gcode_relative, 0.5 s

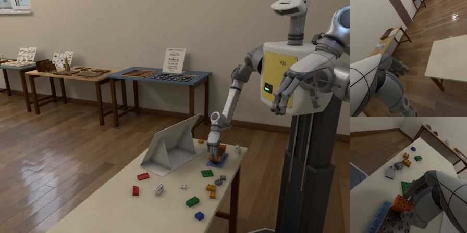R 219 -388 67, 1 3 -100, 67 74 3, 26, tips 15 30 134, 27 71 135, 7 72 135, -11 46 60. L 402 450 666, 0 0 -100, -100 0 0, 104, tips 9 10 133, 25 -112 135, 6 -113 135, -11 -113 131. Base. Camera 940 1059 917, -29 -89 -34, -95 32 -2

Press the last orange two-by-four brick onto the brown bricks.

T1 G91 G1 X0.0 Y0.0 Z0.0 A0.0 B0.0 C0.0 S28.7
T1 M100 (thumb) -1.2 -30.9 10.3
T1 M100 (index) 2.3 18.9 5.8
T1 M100 (middle) 0.9 16.8 6.6
T2 G91 G1 X0.5 Y-0.3 Z0.0
